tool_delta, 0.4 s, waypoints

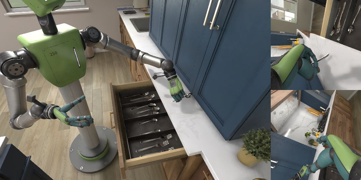R -216 465 411, 90 -17 40, 42 11 -90, 96, tips 15 -12 123, 21 106 124, 4 106 125, -13 107 122, -28 104 102. L 265 643 628, 58 81 -12, 20 1 98, 0, tips 18 -39 105, 19 -53 107, 7 -44 68, -10 -41 60, -22 -40 54. Camera 866, -1 67 75, 100 1 0

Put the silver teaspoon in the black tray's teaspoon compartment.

R500500500 L574454450495507492501t501497500i501503499m499500502r500500501l501500501
